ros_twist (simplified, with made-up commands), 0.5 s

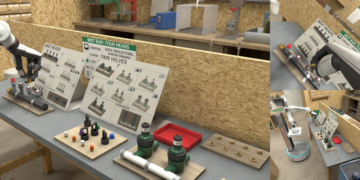R 530 140 151, 3 1 -100, 90 43 3, 6, tips 22 52 177, 35 79 178, 9 81 178, -15 59 84, -31 58 76. Base. Camera 95 -1225 581, 59 73 -35, 77 -63 0

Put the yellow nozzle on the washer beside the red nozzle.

twist: {linear: {x: -0.037, y: 0.147, z: -0.017}, angular: {x: 0.00, y: 0.00, z: -0.01}}
gripper: {position: 0.000}
thumb: {thumb_x: 0.000, thumb_y: 0.000, thumb_z: 0.000}
index: {index_x: 0.000, index_y: 0.000, index_z: 0.000}
middle: {middle_x: 0.000, middle_y: 0.000, middle_z: 0.000}
ring: {ring_x: 0.000, ring_y: 0.000, ring_z: 0.000}
little: {little_x: 0.000, little_y: 0.000, little_z: 0.000}
cmd_vel: {linear: {x: 0.000, y: 0.000}, angular: {z: 0.000}}
